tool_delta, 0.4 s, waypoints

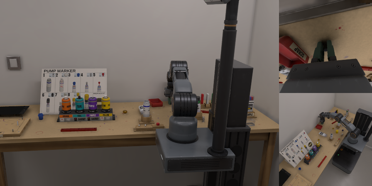R 231 633 1880, -1 100 0, 99 1 12, 13. Base. Camera 647, 0 29 96, 100 -1 0

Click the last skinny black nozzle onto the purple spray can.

R496494470500500499487 B500500500
